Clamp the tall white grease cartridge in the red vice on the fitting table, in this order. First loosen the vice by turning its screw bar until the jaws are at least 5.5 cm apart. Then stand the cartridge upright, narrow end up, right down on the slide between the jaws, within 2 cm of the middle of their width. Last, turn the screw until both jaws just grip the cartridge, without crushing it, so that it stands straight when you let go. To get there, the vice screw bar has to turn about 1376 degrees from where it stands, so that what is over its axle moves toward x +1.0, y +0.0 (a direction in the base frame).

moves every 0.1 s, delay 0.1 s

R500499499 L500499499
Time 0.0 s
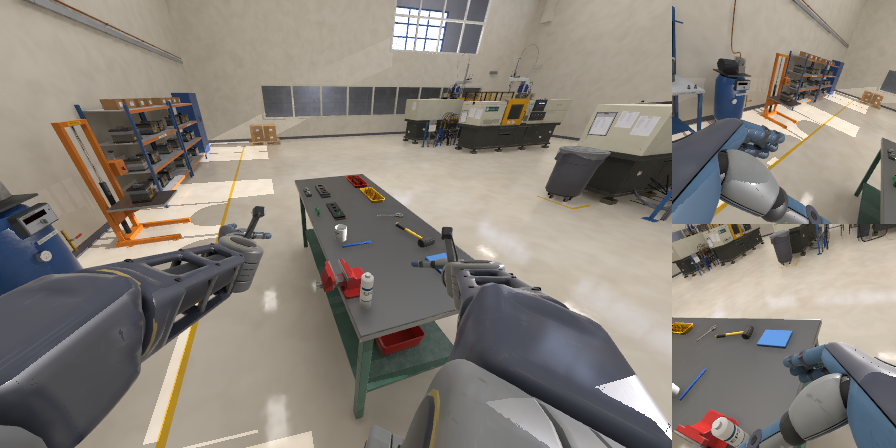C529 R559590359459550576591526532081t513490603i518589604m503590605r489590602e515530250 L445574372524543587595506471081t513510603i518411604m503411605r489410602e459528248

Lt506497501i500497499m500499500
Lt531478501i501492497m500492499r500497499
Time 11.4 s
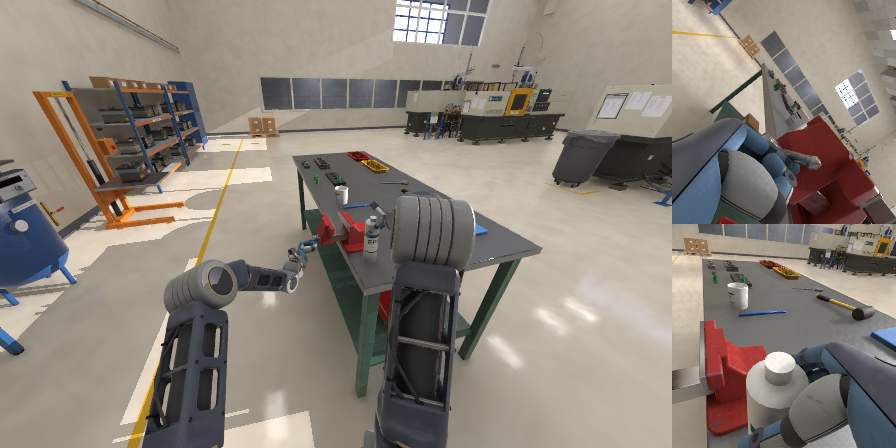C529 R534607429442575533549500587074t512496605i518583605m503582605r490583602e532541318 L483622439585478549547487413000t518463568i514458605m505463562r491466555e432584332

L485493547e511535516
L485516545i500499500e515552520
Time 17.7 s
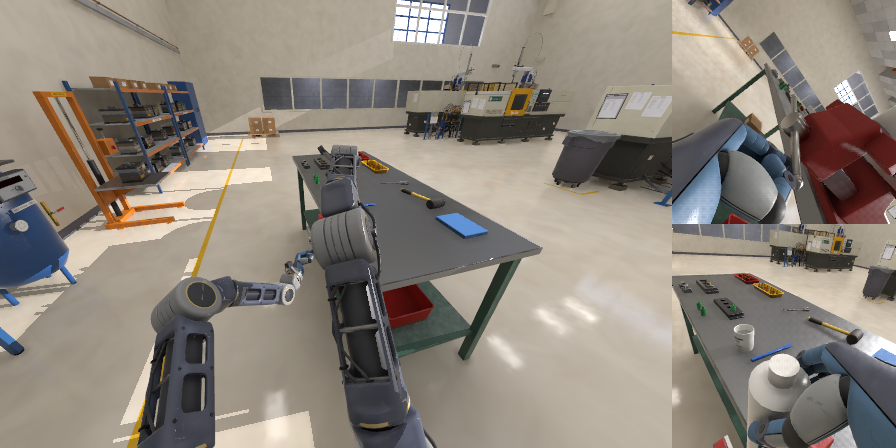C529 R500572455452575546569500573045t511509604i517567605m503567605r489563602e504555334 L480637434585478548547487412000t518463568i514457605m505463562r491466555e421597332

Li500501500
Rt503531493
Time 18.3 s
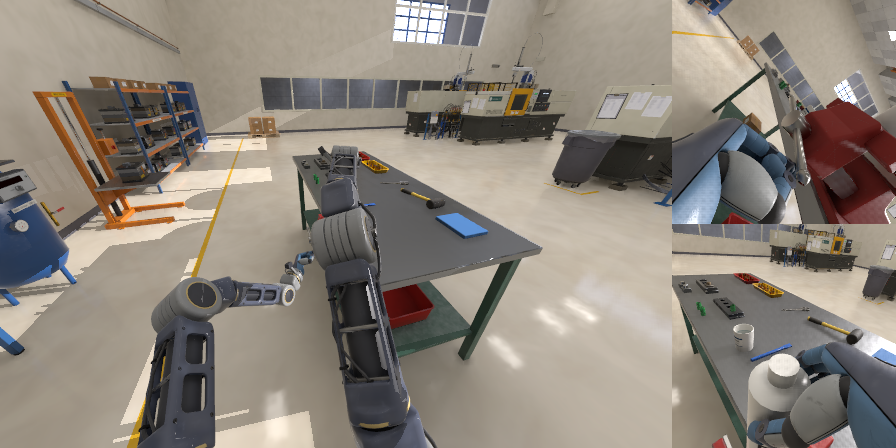C529 R500572455452575545569500573045t512509605i517567605m503567605r489563602e504555334 L479638434585478548546487412000t518463568i515461604m505463562r491466555e421598333

R500525498 L492522529
R500528498500500499500 L489513535
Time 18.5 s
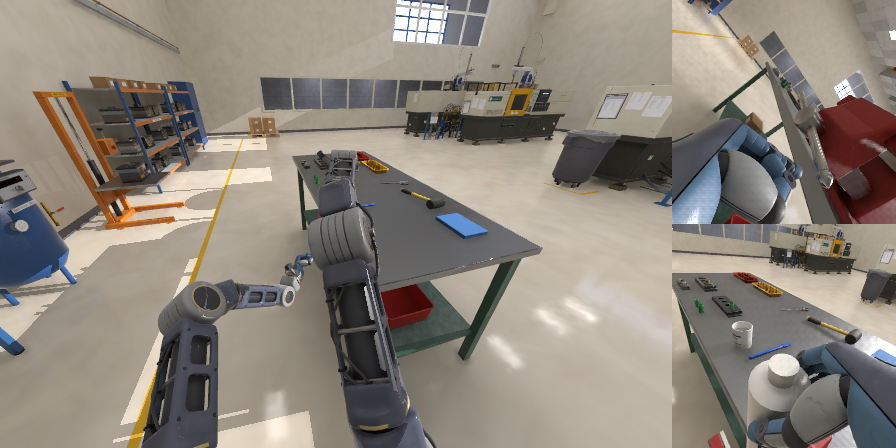C529 R500576455454576545569498573045t512509605i517567605m503567605r489563602e502554332 L478643438585478548546487412000t518463568i515461604m505463562r491466555e422604334

R500527498 L489501538
R500522499 L489487536
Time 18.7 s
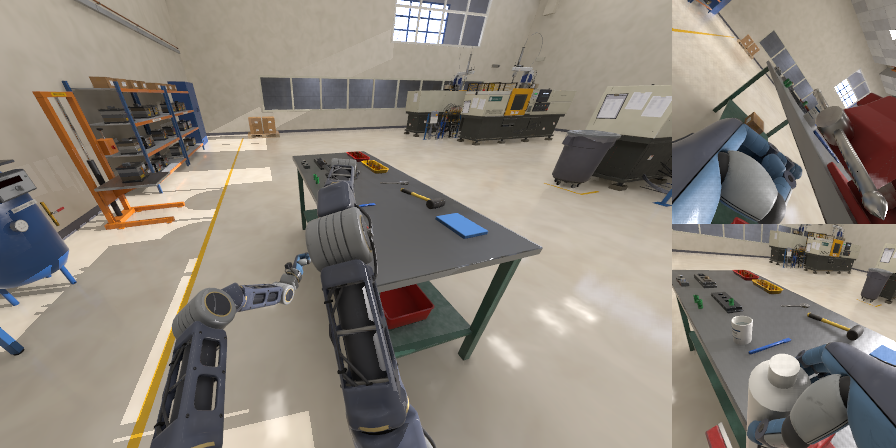C529 R500583455455577545569498573045t512509605i517566605m503567605r489563602e501554332 L476646445585478548546487412000t518463568i515461604m505463562r491466555e426611337

R500517499 L491478531
R500510498 L493475521
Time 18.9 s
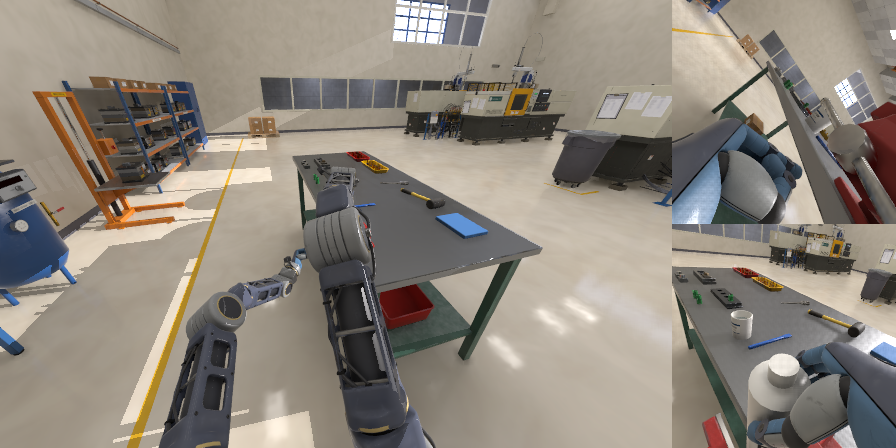C529 R500588455455577545569497573045t512509605i517566605m503567605r489563602e501554331 L474645453585478548546487412000t518463568i515461604m505463562r491466555e430615338

R500505498 L496479511
L498486504
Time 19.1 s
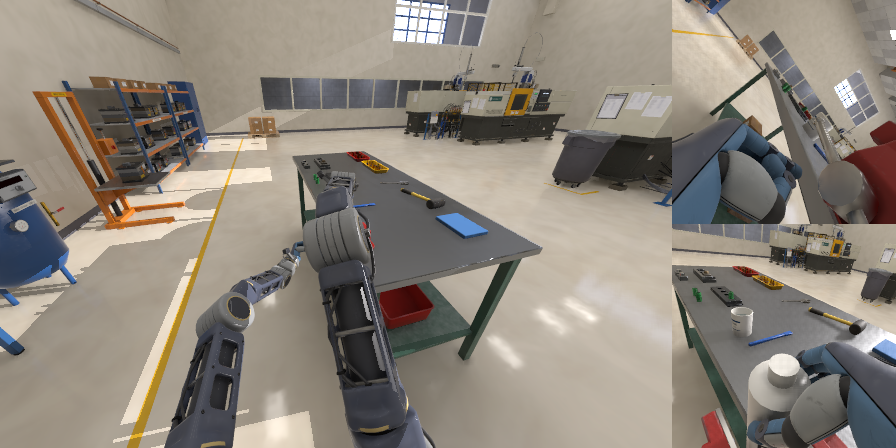C529 R500591455455577545569497573045t512509605i517567605m503567605r489563602e500554332 L472640458585478548546487412000t518463568i515461604m505463562r491466555e434616340

L500494501
hold
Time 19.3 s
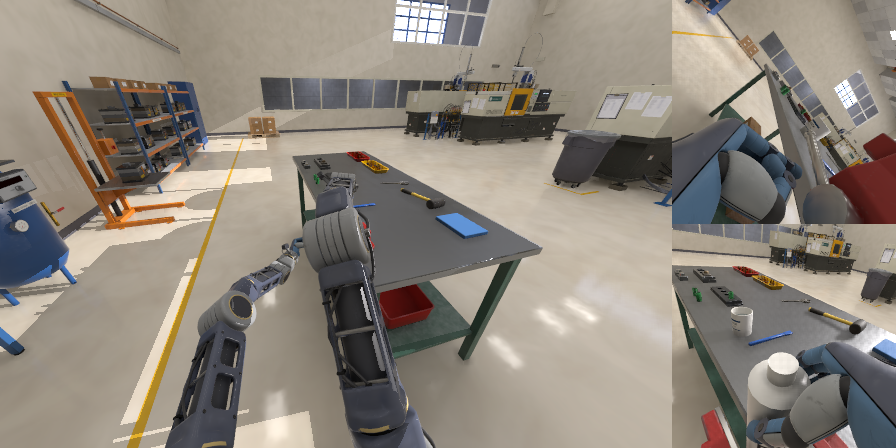C529 R500591455455577546569497573045t513509605i517567605m503567605r489563602e500554332 L472636460585478548546487412000t518463568i515461604m505463562r491466555e435615340

hold
hold
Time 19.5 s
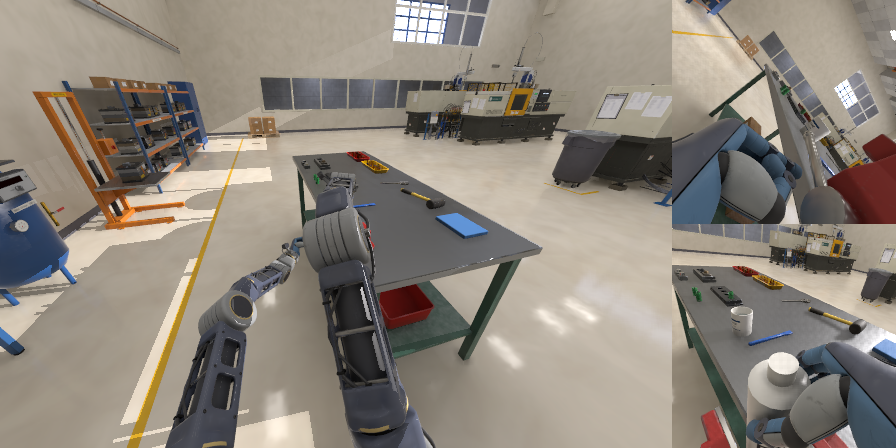C529 R500591455455577546569497573045t513509605i517567605m503567605r489563602e500554332 L472636460585478548547487412000t518463568i515461604m505463562r491466555e435615340

hold
R500500499 L500498499
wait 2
L500498499
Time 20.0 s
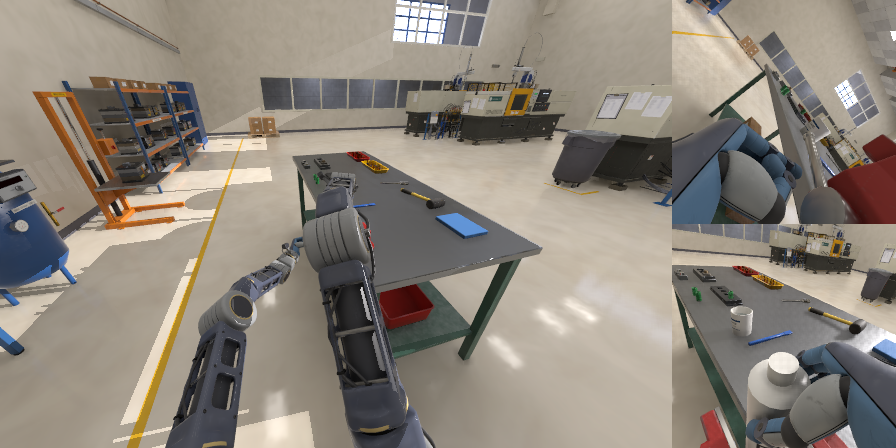C529 R500591455455577545569497573045t513509605i518567605m503567605r489563602e500554332 L472636460585478548547487412000t518463568i515461604m505463562r491466555e435615340

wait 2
Rt499518498i500490499m501494499r500498500 L500488499
Rt500502500i500499500m500499500r500499500 L500475499
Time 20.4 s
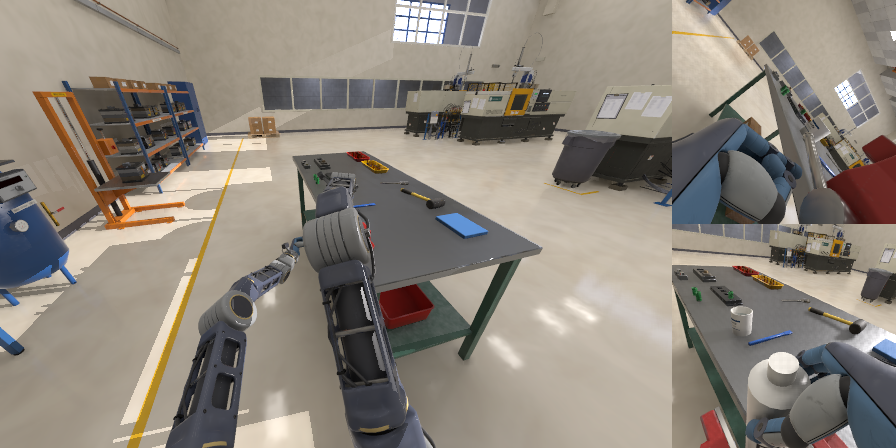C529 R500591455455577545569497573045t514509605i518567605m503567605r489563602e500554332 L472636460585478548547487412000t518463568i515461604m505463562r491466555e435615340

Rt500498500i500502500m500502500r500502500 L502463492
Rt500496500i500504500m500504500r500504500 L506458482
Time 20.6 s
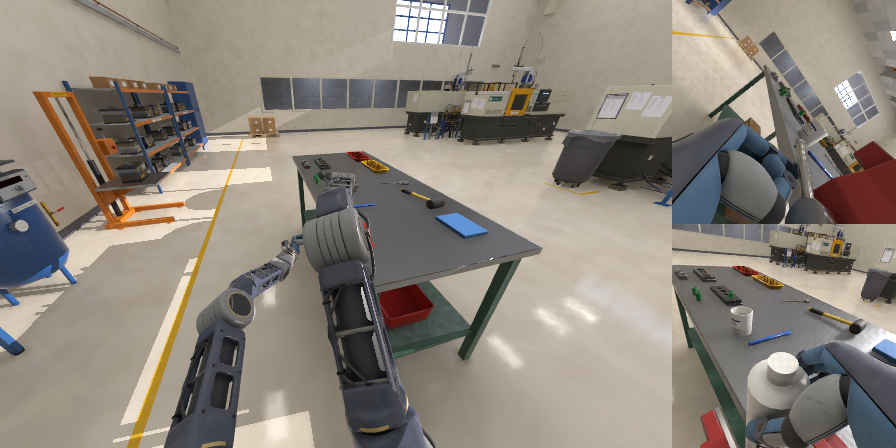C529 R500591455455577545569497573047t514508605i518567605m503567605r489563602e500554332 L472631460585478548547487412000t518463568i515460604m505463562r491466555e435612340

Rt499492499i500509500m500509500r500512500 L511458469
Rt499481498i500522498m500521500r500524500 L514471457
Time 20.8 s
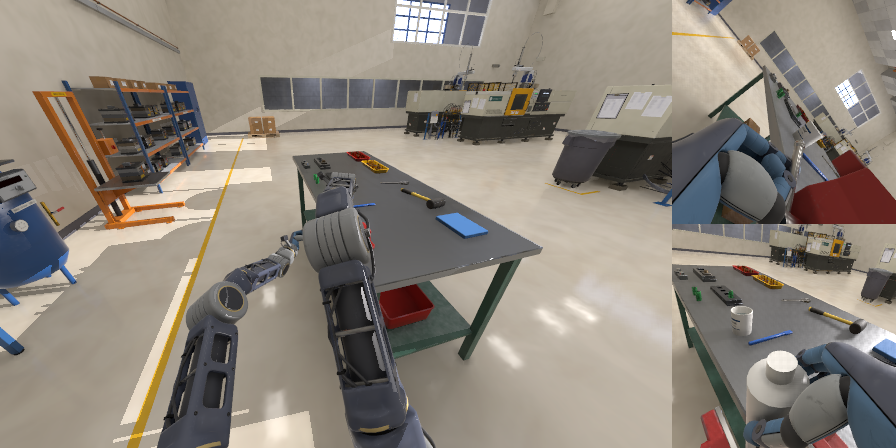C529 R500592455455577545569497573050t514506605i518569605m503569605r489564602e500554331 L473624457585478549547487413000t518463567i514456606m505463562r491466555e431603337

R500498499i500519498r500523500 L516495451i501505499
Rt500489499i500511499 L516515452
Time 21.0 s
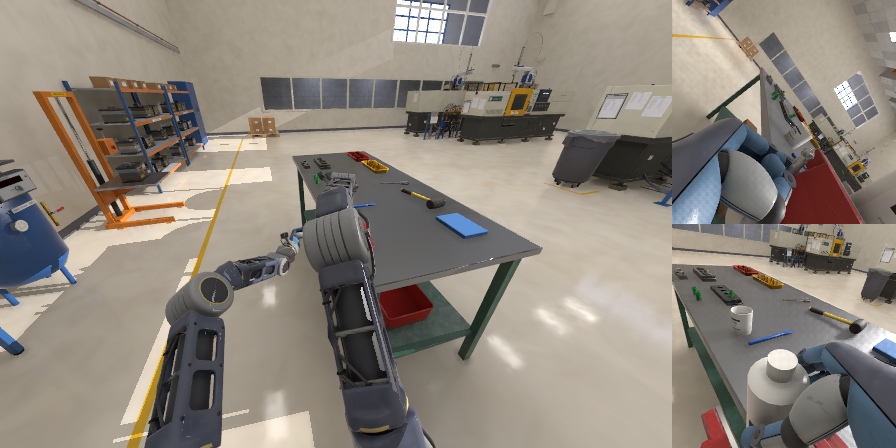C529 R500592454455577545569497573065t513500604i518578606m503577606r489574603e500554331 L475618449585478549547487413000t518463567i514455606m505463562r491466555e426593333

Ri500502499m500504499 L513536463i501509497
R501498499t500501500 L509549476i501510497
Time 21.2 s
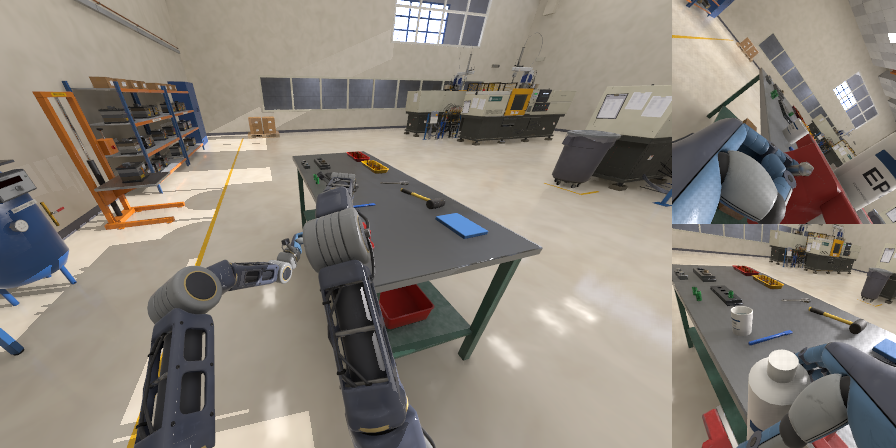C529 R500592455455577545569497573081t513489603i518589604m503589606r489588602e500554332 L478620439584478549547488413000t518463567i514454606m505463562r491466555e424587330

R503495497 L503556496i501509497
R505491494i500501500 L499555513i501505498
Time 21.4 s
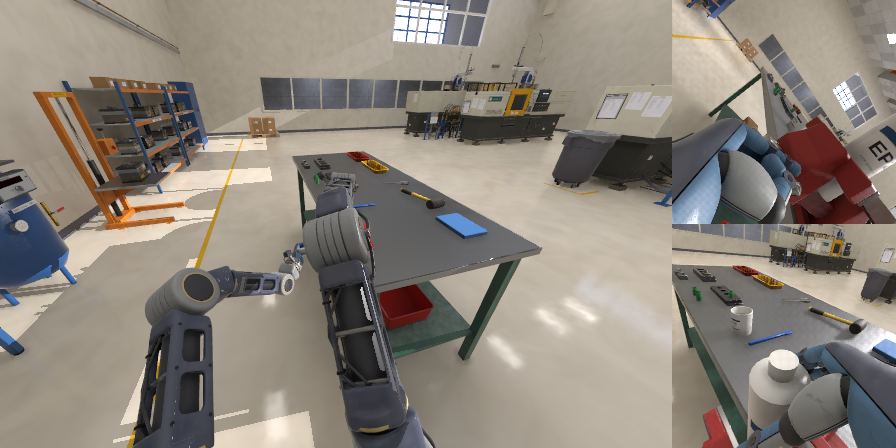C529 R500591455455577545569497573081t513489603i518589604m503590605r489590602e500554332 L479628434584477549547488413000t518463567i514458605m505463562r491466555e423590331

R509484490 L493543531i500502499
R513476486 L490527542
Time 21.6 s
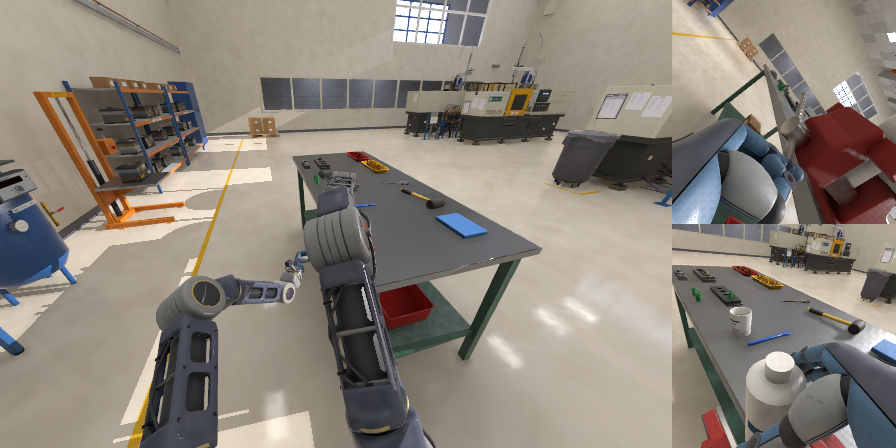C529 R501590454455577545569497573081t513490603i518589604m503590605r489590602e501553331 L479639437585477548547488412000t518463567i516466602m505463562r491466555e423600334

R518469482 L489506547
R520465480 L490487545
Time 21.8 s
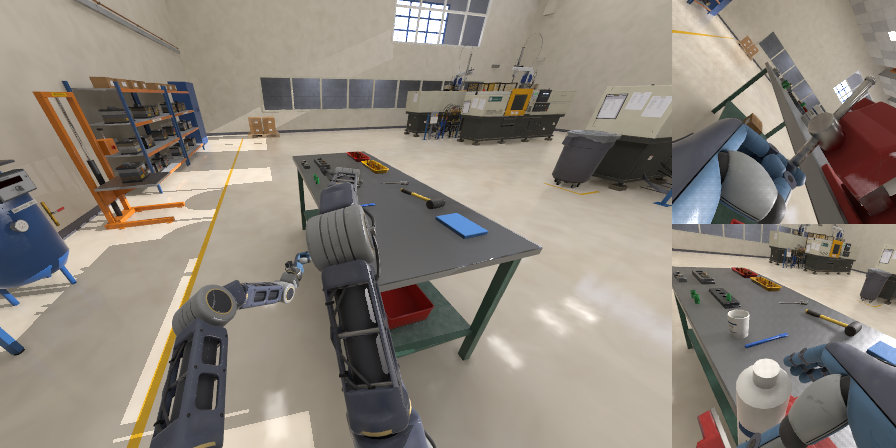C529 R504585451455577545569497573081t513490603i518590604m503590605r489590602e503551328 L477645445585478548546488412000t518463567i517471600m505463562r491466555e427609337

R520463479 L493468535i498492504
R519464480 L496455522i498490505
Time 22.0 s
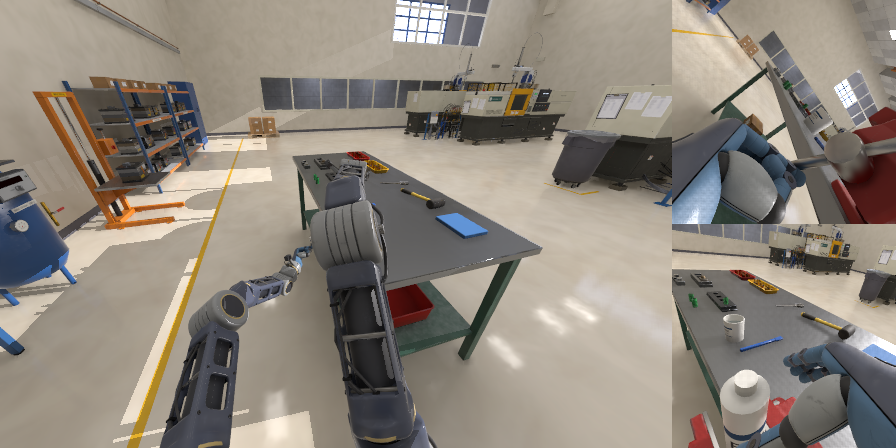C529 R508578447455577546569497573081t513490603i518590604m503590605r489590602e505547324 L474643455585478548546487412000t517463568i517471599m505463562r491466555e432615339

R516469483 L501449506i498489505
R512475487 L504448491i498491503
